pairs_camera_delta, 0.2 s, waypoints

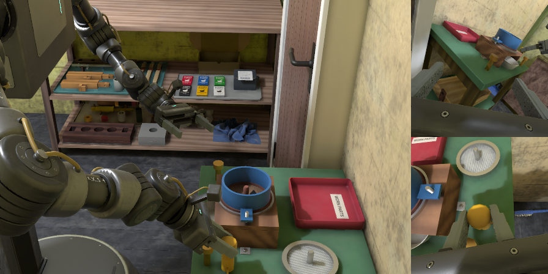R 46 217 1015, 68 54 49, 19 51 -84, 34. L -31 -19 1426, 63 48 -60, -74 15 -66, 110. Camera 793, 0 -85 -52

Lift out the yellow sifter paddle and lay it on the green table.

R: position x=+0 y=+2 z=+1 rotation rx=+0.0 ry=+0.0 rz=+0.0 grip=-6 | L: position x=+0 y=+0 z=+0
